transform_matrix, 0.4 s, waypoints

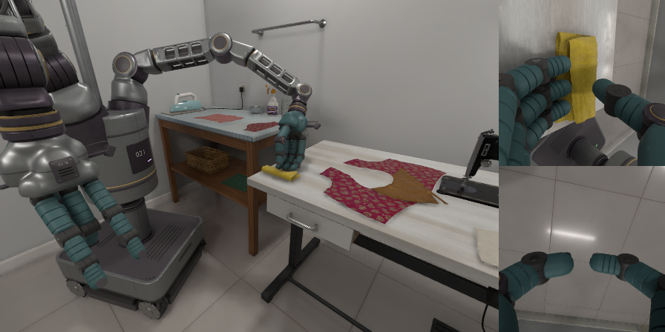R 478 -567 181, 0 -1 -100, 96 -28 0, 20, tips 0 -26 208, 37 164 206, 0 23 211, -37 164 206. L 842 48 153, -13 -67 -73, -34 -66 67, 30, tips 0 30 232, 37 -27 235, 0 -28 235, -37 -30 234. Camera 943 -834 514, -25 88 -39, 96 27 -2
right matrix: 0.276 0.961 0.003 0.478 0.961 -0.276 -0.008 -0.567 -0.007 0.005 -1.000 0.181; gripper: 0.020; thumb: 0.000 -0.026 0.208; index: 0.037 0.164 0.206; middle: 0.000 0.023 0.211; ring: -0.037 0.164 0.206
left matrix: 0.930 -0.344 -0.127 0.842 -0.336 -0.663 -0.669 0.048 0.147 0.665 -0.732 0.153; gripper: 0.030; thumb: 0.000 0.030 0.232; index: 0.037 -0.027 0.235; middle: 0.000 -0.028 0.235; ring: -0.037 -0.030 0.234

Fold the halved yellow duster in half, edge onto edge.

right matrix: 0.277 0.961 0.002 0.478 0.961 -0.277 -0.008 -0.567 -0.007 0.004 -1.000 0.181; gripper: 0.021; index: 0.037 0.165 0.206; ring: -0.037 0.165 0.206
left matrix: 0.924 -0.372 -0.091 0.850 -0.350 -0.721 -0.598 0.063 0.156 0.584 -0.796 0.165; gripper: 0.054; thumb: 0.000 0.043 0.232; index: 0.037 -0.040 0.235; middle: 0.000 -0.040 0.235; ring: -0.037 -0.051 0.235
